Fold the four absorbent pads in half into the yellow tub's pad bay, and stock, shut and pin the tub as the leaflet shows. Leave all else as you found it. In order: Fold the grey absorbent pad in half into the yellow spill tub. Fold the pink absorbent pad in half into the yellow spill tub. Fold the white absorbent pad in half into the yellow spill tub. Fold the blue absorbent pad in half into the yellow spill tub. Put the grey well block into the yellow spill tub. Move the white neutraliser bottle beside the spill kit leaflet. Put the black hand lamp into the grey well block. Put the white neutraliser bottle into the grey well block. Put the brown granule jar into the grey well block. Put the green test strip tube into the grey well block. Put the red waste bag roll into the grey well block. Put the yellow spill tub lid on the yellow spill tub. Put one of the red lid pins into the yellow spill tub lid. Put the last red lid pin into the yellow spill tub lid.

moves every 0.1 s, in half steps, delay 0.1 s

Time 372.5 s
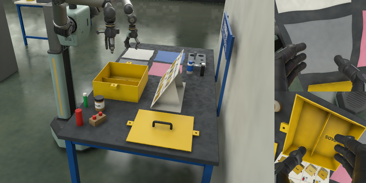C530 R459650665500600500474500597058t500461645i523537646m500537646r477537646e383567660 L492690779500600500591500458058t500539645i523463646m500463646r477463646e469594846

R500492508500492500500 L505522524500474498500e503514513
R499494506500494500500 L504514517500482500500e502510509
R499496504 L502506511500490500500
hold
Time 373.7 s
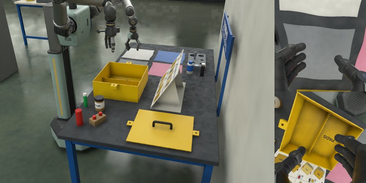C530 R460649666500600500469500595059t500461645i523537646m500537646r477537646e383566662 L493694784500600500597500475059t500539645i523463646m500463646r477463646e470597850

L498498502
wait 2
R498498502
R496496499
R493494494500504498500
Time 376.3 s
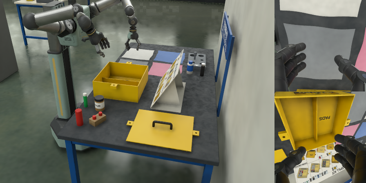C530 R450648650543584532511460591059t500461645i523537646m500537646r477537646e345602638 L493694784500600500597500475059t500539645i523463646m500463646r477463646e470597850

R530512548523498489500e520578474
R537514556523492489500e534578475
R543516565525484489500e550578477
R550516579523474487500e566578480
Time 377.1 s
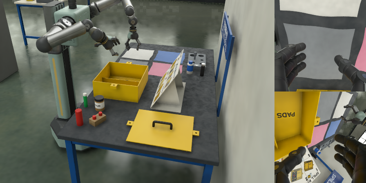C530 R468655678542561567484432572059t500461645i523537646m500537646r477537646e364633630 L493694784500600500597500475059t500539645i523463646m500463646r477463646e470597850

R543494629505458487500e616516512
R532490628501458488500e612498521
R524490629496458489500e617488529
R517490623492458488500e611472535
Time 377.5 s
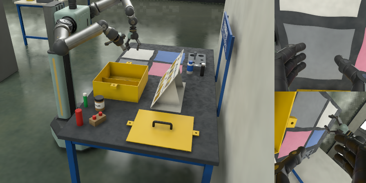C530 R477654706523554580456432559059t500461645i523537646m500537646r477537646e389637632 L493694784500600500597500475059t500539645i523463646m500463646r477463646e470597850

R509492623489458487500e605458542
R501494611484462488500e594448546
R495498603480464489500e588438555
R491502592478466489500e577430559
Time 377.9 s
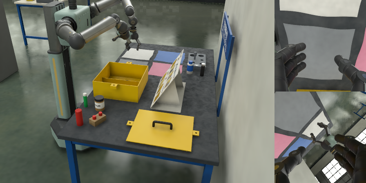C530 R480653732503560580434441547059t500461645i523537646m500537646r477537646e411629641 L493694784500600500597500475059t500539645i523463646m500463646r477463646e470597850

R490508580476466488500e569428565
R491510568472470487500e558420569
R492512554472474489500e546422568
R493512541470476489500e537422570
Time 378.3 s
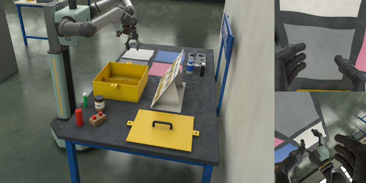C530 R478655749490574566419455538059t500461645i523537646m500537646r477537646e425613654 L493694784500600500597500475059t500539645i523463646m500463646r477463646e470597850

R495514530470478489500e527424570
R498514518470480487500e517424570
R500512508470484489500e509430568
R504508501472486489500e505436567
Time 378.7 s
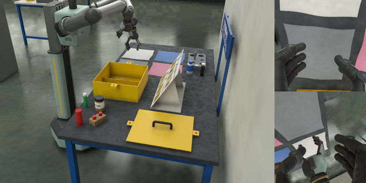C530 R478659756487588546410470532059t500461645i523537646m500537646r477537646e431596669 L493694784500600500597500475059t500539645i523463646m500463646r477463646e470597850

R505506495472488489500e500442564
R509504490474490490500e496446561
R509500486476492490500e493452556
R510498484476494490500e490458553
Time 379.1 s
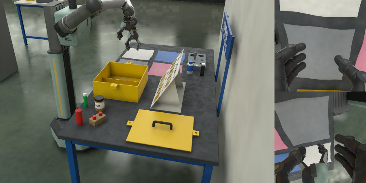C530 R479661754490596525405483528059t500461645i523537646m500537646r477537646e431583682 L493694784500600500597500475059t500539645i523463646m500463646r477463646e470597850

R508496483477496491500e489464549
R508494483481496492500e491470541
R508492483485496493500e492474535
R506494483487498495500e493480531
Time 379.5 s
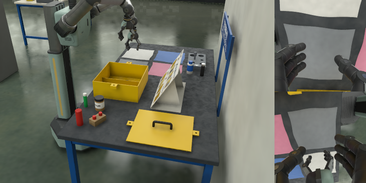C530 R482660751496599509404494526059t500461645i523537646m500537646r477537646e429574692 L493694784500600500597500475059t500539645i523463646m500463646r477463646e470597850

R505494487489498495500e494486527
R502494490493498496500e495490521
R501496494495500497500
hold
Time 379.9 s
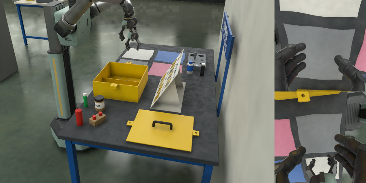C530 R484659748499600501403499525059t500461645i523537646m500537646r477537646e427571697 L493694784500600500597500475059t500539645i523463646m500463646r477463646e470597850

hold
R496498499
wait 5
R497498497
hold
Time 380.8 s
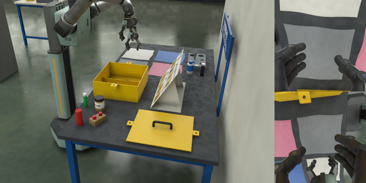C530 R484659747500600500403500525059t500461645i523537646m500537646r477537646e426570698 L493694784500600500597500475059t500539645i523463646m500463646r477463646e470597850

hold
R498500500
R498502500
R498510500 L498504500
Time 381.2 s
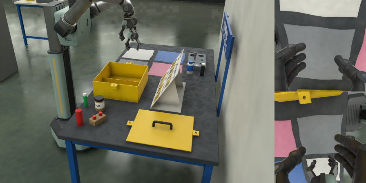C530 R484659747500600500403500525059t500461645i523537646m500537646r477537646e426570698 L493694784500600500597500475059t500539645i523463646m500463646r477463646e470597850

R498524500 L498510500
R498548500 L498518500
R496566499 L498524500
R496576499 L498530500
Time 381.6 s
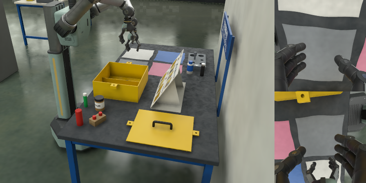C530 R484667747500600500403500525059t500461645i523537646m500537646r477537646e429573697 L493697784500600500597500475059t500539645i523463646m500463646r477463646e470598850

R498580500 L498532500
R498580502 L498530500
R496580501e532540503 L498530500
R496582501e530540505 L498530500
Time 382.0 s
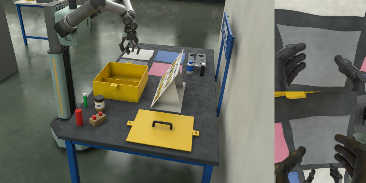C530 R484685747500600500403500525059t500461645i523537646m500537646r477537646e436582695 L493704784500600500597500475059t500539645i523463646m500463646r477463646e472602849

R498580500 L498532500
R498580500 L498532500
R498578500 L498530500
R496578499 L498530500
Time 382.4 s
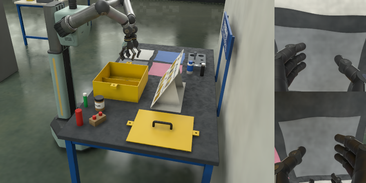C530 R484703748500600500403500525059t500461645i523537646m500537646r477537646e442591696 L493711784500600500597500475059t500539645i523463646m500463646r477463646e474607848

R496576501 L498530500
R498558502 L498528500
R498538500e512524509 L498524500
R498524500e506514508 L498520500
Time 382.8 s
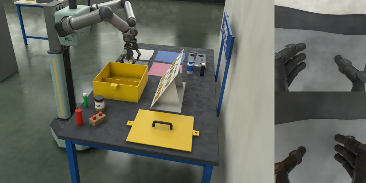C530 R484718748500600500403500525059t500461645i523537646m500537646r477537646e447601698 L493718784500600500597500475059t500539645i523463646m500463646r477463646e475611847

R496518499 L498516500
R498514500 L498514500
R498512500 L498512500
R498510500 L498510500e502502490
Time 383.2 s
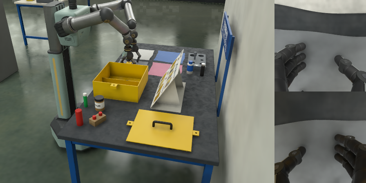C530 R484722748500600500403500525059t500461645i523537646m500537646r477537646e448604699 L493722784500600500597500475059t500539645i523463646m500463646r477463646e476613846

Re505516495 L498506500
R498506500
Rm500501501r500501501
Ri500501501 Lr500499501
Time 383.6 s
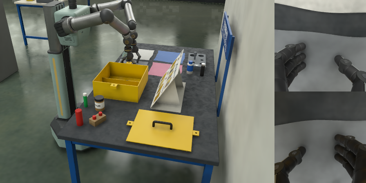C530 R484722748500600500403500525059t500461645i523537646m500537646r477537646e449606698 L493723784500600500597500475059t500539645i523463646m500463646r477463646e476613845

Lm500499501
Li500499501
R496504499 L498502500
Ri500501500 L498504500
L498506500
Rm500502500r500502500
Ri500502500
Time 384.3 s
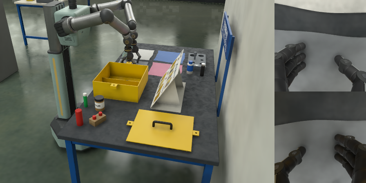C530 R484722748500600500403500525059t500460645i523537647m500537647r477537647e449606698 L493723784500600500597500475059t500539645i523462647m500462647r477462647e476613845

hold
Rt500502500i500499500m500499500r500499500 Lt500498500i500502499m500502500r500501500
Rt500505500i500495500m500495500r500495500 L498504502t500495501i500505500m500505500r500505500
R498502500 Lt500495500
R498502500t500505500i500495500m500495500r500495500 L498502500t500495500i500505500m500505500r500505500
Rt500505500i500495500m500495500r500495500 Lt500495500i500505500m500505500r500505500
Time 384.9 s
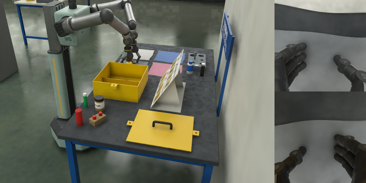C530 R484722748500600500403500525055t500463645i523535647m500536646r477536646e449606698 L493723784499600500597501475054t500536645i523464647m500464647r477464647e476613845

Rt500505500i500495500m500495500 Lt500495500i500505500m500505500r500505500
Rt500506500i500495500m500495500r500495500 Lt500495500i500505500m500505500
Ri500495500m500495500r500495500 Lt500495500i500505500m500505500r500505500
Rt500506499i500495500m500495500r500495500 Lt500495500i500505500m500505500r500505500
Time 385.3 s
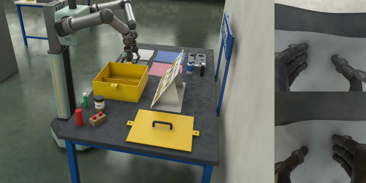C530 R484722748500600500403500525049t500466645i523532647m500533647r477533646e449606698 L493723784499600500597501475047t500531645i523467647m500466647r477466647e476613845

Rt500506499i500495500m500495500r500495500 Lt500495500i500505500m500505500r500505500
Rt500506500i500495500m500495500r500495500 Lt500495500i500506500m500505500r500505500
Rt500505500i500495500m500495500r500495500 Lt500495500m500506500r500505500
Rt500505500i500494500m500495500r500495500 Lt500495500i500506500r500506500
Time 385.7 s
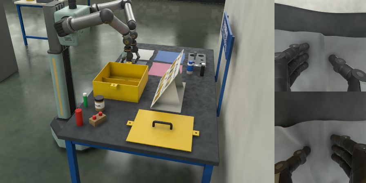C530 R483722748500600500403500525041t500472645i523529647m500531647r477530647e449606698 L493723784499600500597501475040t500526645i523469647m500469647r477468647e476613845

Rt500505500m500494500r500495500 Lt500495500i500502500m500506500
Rt500505500i500494500r500495500 Lt500495500i500502499m500506500r500506500
Rt500505500i500498499m500494500r500495500 Lt500495500m500506500r500506500
Rt500505500m500494499r500494500 Lt500495500i500502499m500506499
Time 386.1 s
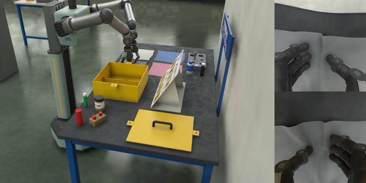C530 R483722748499600500403499525034t500476645i523528647m500528647r477526647e449606698 L493723784499600500597501475028t500521645i523469647m500475647r477472647e476613845

Rt500505500m500494500r500494500 Lt500495500m500506499r500501499
Rt500505500m500498500r500497500 Lt500495500m500506499
Rt500505500m500501500r500498499 Lt500495500m500505500
Rt500505500 Lt500495500m500504500r500501500
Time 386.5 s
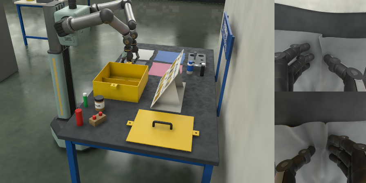C530 R484722748500600500403500525024t500481645i523526646m500524647r477526647e449606698 L493723784499600500597501475017t500516645i523471646m500481646r477471647e476613845

Rt500505499r500498499 Lt500495500m500504500r500500501
Rt500505500r500499500 Lt500495500m500505500
Rt500505500 Lt500495500
Rt500505500r500499500 Lt500495500m500505500
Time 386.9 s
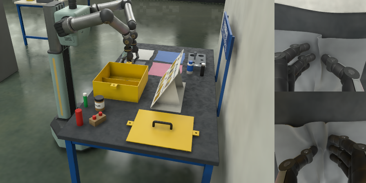C530 R484722748500600500403500525021t500486645i523526646m500525647r477527647e449606697 L493723784500600500597500475010t500511645i523471646m500483647r477470647e476613846

Rt500505500 Lt500495500m500506500
Rt500506500 Lt500494500m500501500
Rt500506500r500499500 Lt500498499m500502499r500502499
Rt500506499 Lt500489494i500507499m500509497r500508498
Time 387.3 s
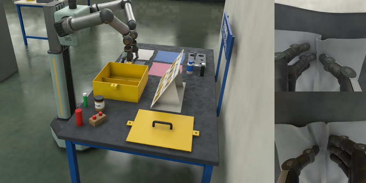C530 R484722748500600500403500525018t500490646i523526646m500526647r477528647e449606698 L493723784500600500597500475004t500506645i523471646m500484648r477471647e476613846

Rt500507499 Lt500480487i500513497m500515494r500515496
Rt500508496i500497499m500496499r500496499 Lt500474482i500517496m500520493r500518496
Rt500518490i500491498m500489497r500489497 Li500512497
Rt500525483i500485496m500484495r500484495 Lt500478485i500507498m500521493r500507498
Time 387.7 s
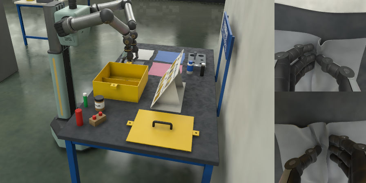C530 R484722748500600500403500525012t500495645i523526646m500525647r477527647e449606698 L493723784500600500597500475000t500499642i523482644m500483647r477483644e476613845

Rt500524483i500486496m500484495r500484495 Lt500478485m500522492r500504499
Rt500518488i500490497m500486496r500489497 Lt500478485i500502500m500523492
hold
Rt500512492i500495499m500484495 Li500502500
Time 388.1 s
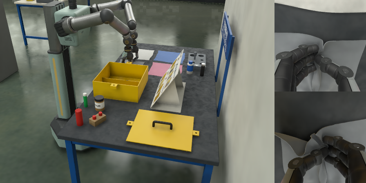C530 R484722748500600500403500525000t500509637i523513643m500522646r477515643e449606698 L494723784500600500597500475000t500497641i523488642m500482647r477488643e476613845

Rt500511493i500495499m500483495r500493498 L498504502t500479486m500524492r500504499
hold
Rt500512492i500495498m500482495
Rt500513491i500494498m500481494r500492498 Lt500479485i500501500m500525491r500504498
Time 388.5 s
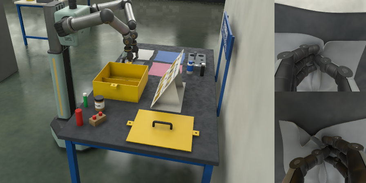C530 R484722748500600500403500525000t500510637i523512643m500523646r477514644e449606698 L494723784500600500597500475000t500496641i523490642m500482648r477488644e476613845

Rm500480494 Lm500526491
Ri500494498
R497502497i500494498r500491497 L496502501
hold
R497502497
R497500497t500514490i500494498
hold
Rm500480493
hold
L497500503
hold
Rm500479493 Lt500479485r500505498
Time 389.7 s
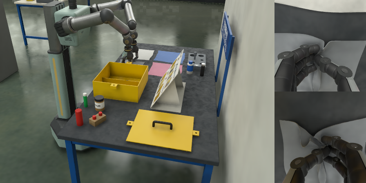C530 R484722748500600500403500525000t500510638i523511644m500523647r477513644e449605698 L494723784500600500597500475000t500496641i523490642m500482648r477489643e476613846

Li500501500m500527490
Lt500485489
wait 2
R497498497 L498500502i500501500r500506498
R497492497 L498494502
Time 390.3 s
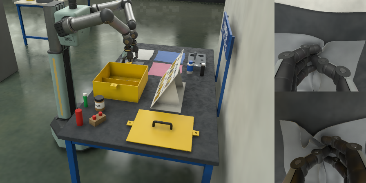C530 R484722748500600500403500525000t500510638i523510644m500523647r477512644e449605698 L493722783500600500597500475000t500491639i523491642m500482649r477488644e476613846

R499486496i500495498 L497486503
R498480498 L498478502i500501499m500528488
R496476499 L498472500
R496472499 L498470500
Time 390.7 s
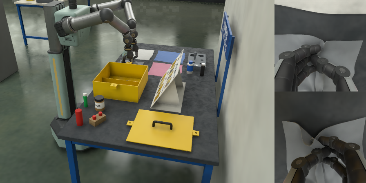C530 R484719748500600500403500525000t500511638i523505642m500524648r477507642e448604697 L493720784500600500597500475000t500490639i523492642m500481650r477491643e475612846

R498462500 L498460500
R500452500m500477492 L498450502
R500438502 L498436502
R500426502 L497426503
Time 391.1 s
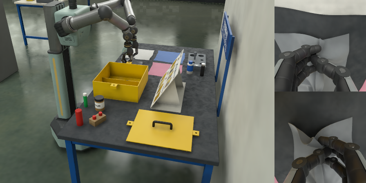C530 R484712748500600500403500525000t500513638i523505642m500524648r477506642e446599696 L493712784500600500597500475000t500490639i523493641m500481650r477491643e474607848

R497424503e479456503 L497424503m500529488
R497426503e476456505 L500424502
R500426502t500512490 L499424504e481458504
R502424502 L500424502e475448501
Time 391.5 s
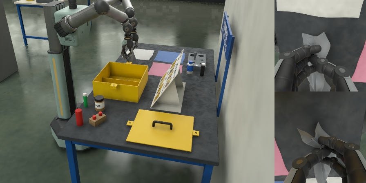C530 R484695748501600500403501525000t500512638i523505642m500524648r477506641e441589696 L493695785501600500597499475000t500489638i523493641m500481650r477492642e470598851

R502422502r500499500 L500424502t500490492e470440497
R497422503 L498422502r500501500e470448497
R497422503 L497422503e470452495
R499424504 L498424502t500493494e465448492
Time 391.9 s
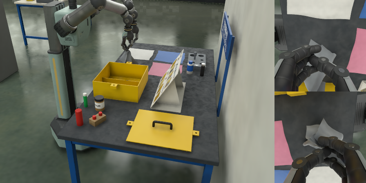C530 R484679749500600500403500525000t500513638i523505641m500524648r477505641e435581696 L494679785500600500597499475000t500488637i523493641m500480651r477494642e464587851

R500428502 L500426502e467452491
R500432502 L500432502t500494495i500499501m500529488r500499500e473464492
R500448502 L498448502t500498498i500496502m500525490r500496501e479474493
R498468502 L498468502t500503502i500493503m500522492r500493503e483480492
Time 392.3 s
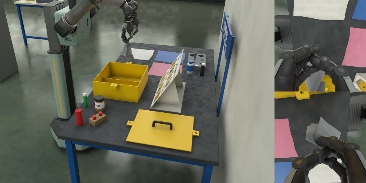C530 R484663750500600500403500525000t500513638i523505641m500524648r477505641e430573698 L494663786500600500597500475000t500489637i523493642m500481651r477494642e457577851

R498486500 L498484500t500508504i500491503m500518494r500491503e493488494
Lt500511506i500490503m500513495r500490503e499498496
hold
R498498500 Lt500508503m500509496
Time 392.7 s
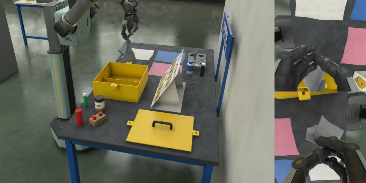C530 R485659750500600500403500525000t500513638i523505641m500524648r477505641e428571699 L494659786500600500597500475000t500495641i523484645m500486650r477486645e454574850

Lm500508497
Lt500508503m500507497
hold
Lt500510504i500502501m500506498r500501501
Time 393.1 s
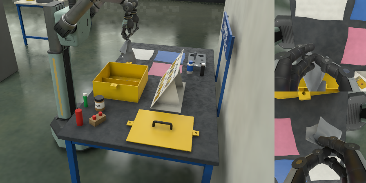C530 R485659750500600500403500525000t500513638i523505641m500524648r477505641e428572699 L494659786500600500597500475000t500498640i523480646m500488649r477482646e454574850

Li500504500r500503501
L496498499
Li500505500r500505500
Li500504500r500505500
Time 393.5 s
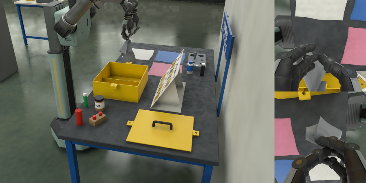C530 R485659750500600500403500525000t500513638i523505641m500524648r477505641e428572699 L494659786500600500597500475000t500506643i523483646m500491648r477484647e454574850

Li500504500r500505500
Li500505500r500505500
Li500505500m500503499r500505500
Lt500503500i500505500r500505500
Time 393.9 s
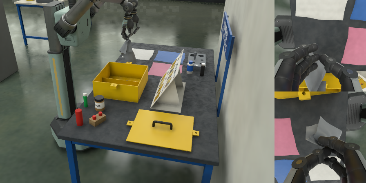C530 R485659750500600500403500525000t500513638i523505641m500524648r477505641e428572699 L494659786500600500597500475000t500507644i523487646m500492648r477489647e454574850

Li500505500r500505500
Li500505500r500504500
Lt500501500i500501500m500503499r500501500
Lt500488495i500505497m500510496r500506497
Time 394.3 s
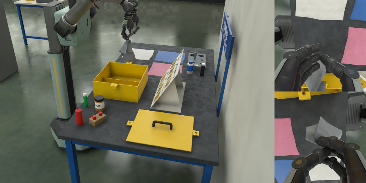C530 R485659750500600500403500525000t500513638i523505641m500524648r477505641e428572699 L494659786500600500597500475000t500509644i523493647m500493648r477494647e454574850

Lt500478488i500510494m500515492r500511494
Lt500474485i500512494m500517491r500513493
Lt500483489i500506497m500514493r500506496
Lt500492495i500499501m500512495r500499501
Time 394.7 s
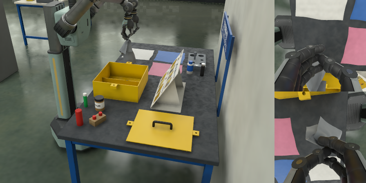C530 R485659750500600500403500525000t500513638i523505641m500524648r477505641e428572699 L494659786500600500597500475000t500503641i523502642m500492648r477504642e454574850

Lt500499499i500494504m500509497r500494504
Lt500505501i500491504m500506498r500491505
Lt500506502i500492504m500504499r500492504
Li500495502r500495502
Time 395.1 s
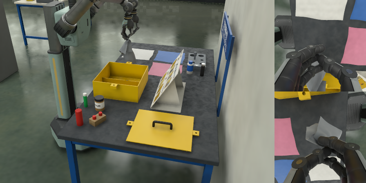C530 R485659750500600500403500525000t500513638i523505641m500524648r477505641e428572699 L494659786500600500597500475000t500504642i523499644m500492648r477501644e454574850

Lm500503499
Lt500500499m500504499
Lt500489494i500506497m500509496r500506497
Lt500480488i500511494m500514493r500511494
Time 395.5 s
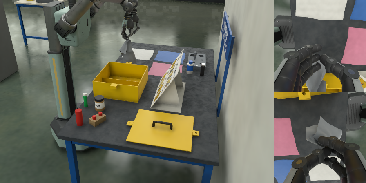C530 R485659750500600500403500525000t500513638i523505641m500524648r477505641e428572699 L494659786500600500597500475000t500508643i523494646m500493648r477496646e454574850

Lt500487493i500507497m500510495r500507497
Lt500496498i500499500m500507497r500499500
Lt500505502i500493504m500504499r500493504
Lt500507503i500492504m500503499r500492504
